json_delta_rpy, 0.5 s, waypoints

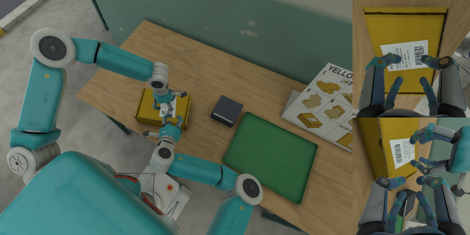R 424 50 966, 77 37 -53, 64 -48 60, 32, tips 0 -23 123, 22 0 123, 0 22 123, -23 0 123. L 477 139 938, 2 -1 -100, -34 -94 0, 54, tips 0 34 123, 34 0 123, 0 -33 124, -34 0 123. Base. Camera 232 -130 1632, 29 25 -92, 59 -81 -4

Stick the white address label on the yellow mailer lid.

{"right": {"position": {"x": 0.2, "y": 0.0, "z": -0.4}, "index": {"index_x": 0.2, "index_y": 0.0, "index_z": 0.7}, "middle": {"middle_x": 0.0, "middle_y": -0.2, "middle_z": 0.1}, "ring": {"ring_x": -0.4, "ring_y": 0.0, "ring_z": 0.0}}, "left": {"position": {"x": -20.4, "y": 97.8, "z": 43.2}, "rotation": {"roll": 0.0, "pitch": 0.2, "yaw": 0.0}, "thumb": {"thumb_x": 0.0, "thumb_y": -0.3, "thumb_z": 0.0}, "index": {"index_x": 0.0, "index_y": 0.0, "index_z": 0.1}, "middle": {"middle_x": 0.0, "middle_y": -0.5, "middle_z": -0.3}, "ring": {"ring_x": 0.1, "ring_y": 0.0, "ring_z": 0.1}}}
